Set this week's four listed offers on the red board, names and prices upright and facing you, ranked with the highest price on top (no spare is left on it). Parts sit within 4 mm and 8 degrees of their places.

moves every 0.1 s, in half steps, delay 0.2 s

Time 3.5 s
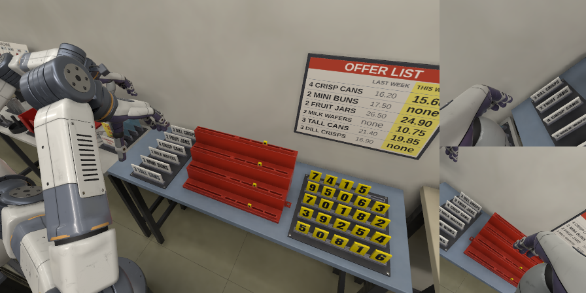C542 R448584354500600500544500590096t515488623i521606624m504606625r487607622l472604602e451589271 L401606440500600500456500410096t515512623i521394624m504394625r487393622l472396602e312573444

hold
R500496500 L500496500
R500484500e500484500 L500484500e500484500
R500466500e500466500 L500466500e500466500
R500452500e500452500 L500452500e500454500
R499444498e497444500 L499444498e500450497
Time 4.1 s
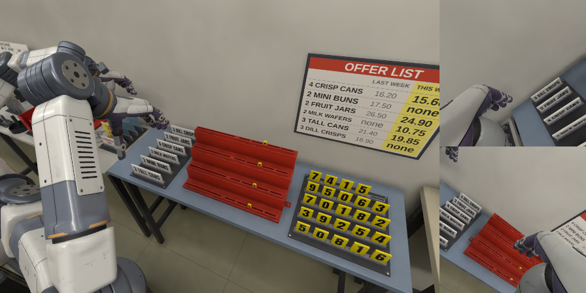C542 R448582354500600500544500590096t515488623i521606624m504606625r487607622l472604602e451588270 L401604440500600500456500410096t515512623i521394624m504394625r487393622l472396602e312571444

R500450500e497450500 L500450500e500454497
R500458500e500458500 L500458500e500460500
R501460502e501460502 L500460500e500460500
R500462500e501462502 L500462500e500460500
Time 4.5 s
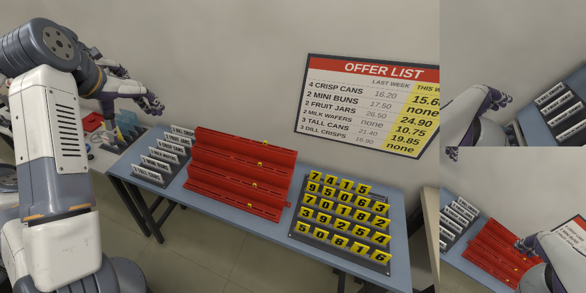C542 R447571354500600500544500590096t515488623i521606624m504606625r487607622l472604602e450577270 L401593440500600500456500410096t515512623i521394624m504394625r487393622l472396602e312562443

R500462500e500462500 L500462500e500460500
R500460500e500460500 L500460500e500460500
R500468500e503466500 L500468500e501464502
R500482500e504482502 L500482500e500474503
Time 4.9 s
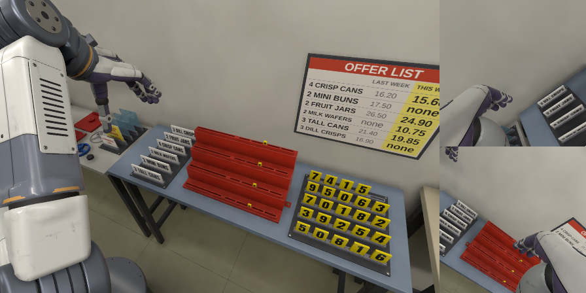C542 R448563354500600500544500590096t515488623i521606624m504606625r487607622l472604602e450569270 L401585440500600500456500410096t515512623i521394624m504394625r487393622l472396602e312553443

hold
hold
hold
L500498500
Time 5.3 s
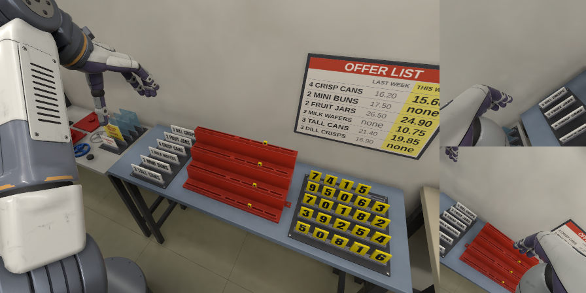C542 R447559354500600500544500590096t515488623i521606624m504606625r487607622l472604602e451565271 L401582440500600500456500410096t515512623i521394624m504394625r487393622l472396602e312548444

hold
B500499500
B500495500
B500488500
B500480500
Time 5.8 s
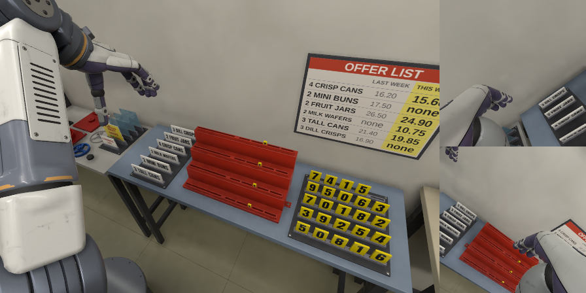C542 R448559354500600500544500590096t515488623i521606624m504606625r487607622l472604602e451565270 L401581440500600500456500410096t515512623i521394624m504394625r487393622l472396602e312548444

B500472500
B500464500
B500457501
B500452501
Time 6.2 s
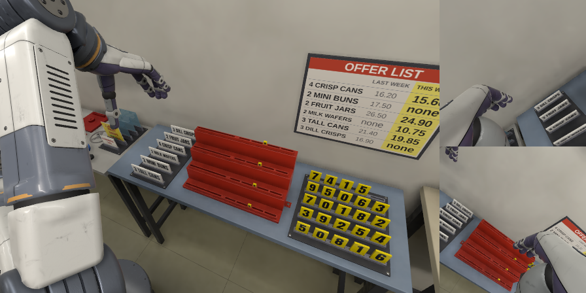C542 R456559350500600500544500590096t515488623i521606624m504606625r487607622l472604602e458565267 L410581436500600499456500410096t515512623i521394624m504394625r487393622l472396602e319548440

B500447500
B500441500
B500438501
B500434501
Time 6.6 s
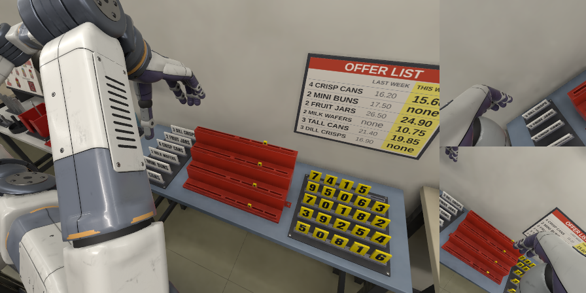C542 R476559340500600500544500590096t515488623i521606624m504606625r487607622l472604602e477565258 L429581427500600499456500410096t515512623i521394624m504394625r487393622l472396602e337548431

B500432500
R500500500 B500429500
B500428501
B500429501
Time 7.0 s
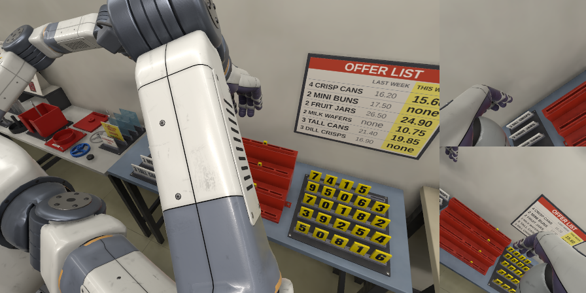C542 R502559327500600500544500590096t515488623i521606624m504606625r487607622l472604602e502565246 L455581414500600500456500410096t515512623i521394624m504394625r487393622l472396602e363548419

B500430500
B500432500
B500435501
B499437501
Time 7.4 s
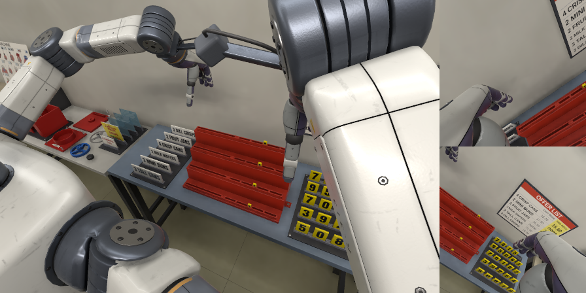C542 R530559314500600500544500590096t515488623i521606624m504606625r487607622l472604602e530564232 L484581400500600500457500410096t515512623i521394624m504394625r487393622l472396602e391548405

B499442500
B500446500
B500452500
B500458501
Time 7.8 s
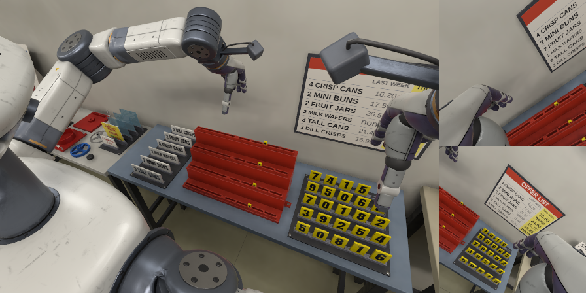C542 R554559302499600500544500590096t515488623i521606624m504606625r487607622l472604602e555564220 L508581388500600500457500410096t515512623i521394624m504394625r487393622l472396602e415548393

B500464501
B500472500
B500479500
B500487500
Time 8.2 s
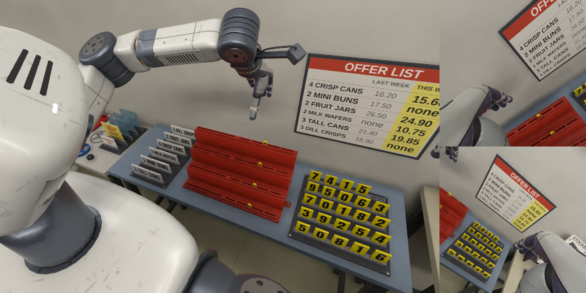C542 R570560295499600500544500590096t515488623i521606624m504606625r487607622l472604602e572565213 L523581381500600500457500410096t515512623i521394624m504394625r487393622l472396602e432548384

B500494500
hold
hold
hold
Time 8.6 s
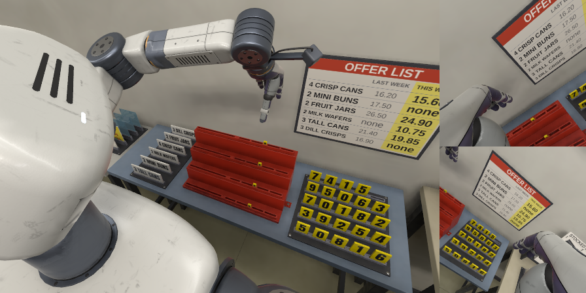C542 R575559293499600500544500590096t515488623i521606624m504606625r487607622l472604602e578565210 L528581379500600500457500410096t515512623i521394624m504394625r487393622l472396602e438548382

hold
hold
hold
Ri501500500r500494501l500499500
